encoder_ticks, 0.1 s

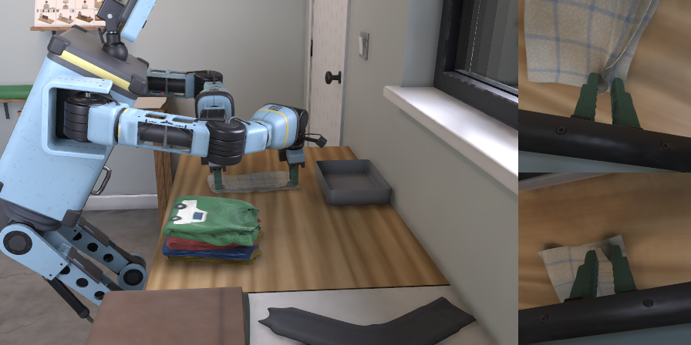R joints 111 19 -85 69 -95 75 -128, 632 -74 27, 9 22 -97, -3 -97 -23, 17. L joints 116 -4 -97 94 -96 95 -84, 398 -68 26, 5 19 -98, -3 -98 -19, 17. Torso joints 363. Base. Camera 268 -1474 602, 17 92 -36, 98 -18 0
3306,2269,1081,2837,971,2905,586,17,3371,2003,944,3113,959,3123,1095,17,363,0,0,2048

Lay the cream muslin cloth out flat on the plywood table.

3317,2253,1066,2828,960,2925,596,29,3367,2017,950,3131,951,3107,1100,28,363,0,0,2048
